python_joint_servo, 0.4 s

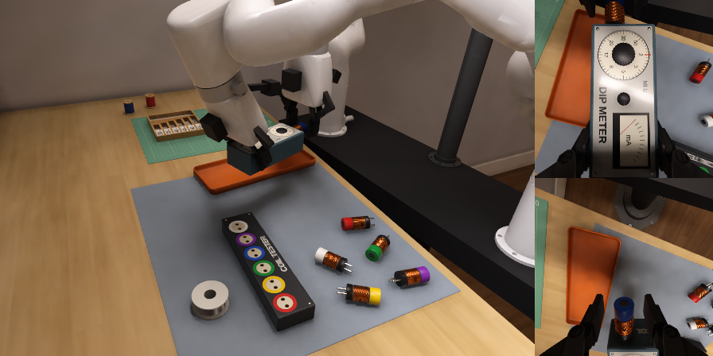R joints 113 -21 -67 129 -23 61 -135, 376 -53 138, 0 0 -100, -24 97 0, 52. L joints 27 39 3 68 14 91 -139, 533 -2 130, -39 -10 -92, -24 97 0, 65. Camera 847 564 475, -45 -72 -53, -85 52 2
right.servo_j([1.978, -0.370, -1.166, 2.256, -0.394, 1.068, -2.349])
right.gripper.move(0.052)
left.servo_j([0.464, 0.676, 0.046, 1.179, 0.250, 1.596, -2.426])
left.gripper.move(0.065)

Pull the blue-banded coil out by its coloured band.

right.servo_j([1.975, -0.371, -1.164, 2.262, -0.396, 1.062, -2.346])
right.gripper.move(0.012)
left.servo_j([0.461, 0.682, 0.048, 1.168, 0.253, 1.607, -2.426])
left.gripper.move(0.055)
